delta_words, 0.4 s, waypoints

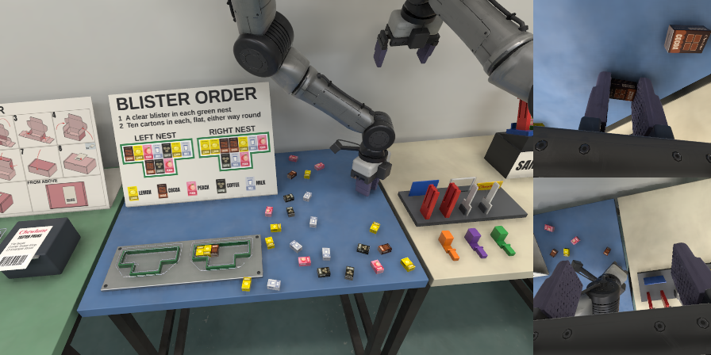R 302 252 743, -2 93 37, 100 0 6, 94. L 238 559 630, 0 100 0, 74 0 67, 25. Base. Camera 576, -4 63 78, 100 6 0

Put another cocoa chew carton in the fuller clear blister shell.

L left 1 up 12 ccw 1 close 5 B500500500
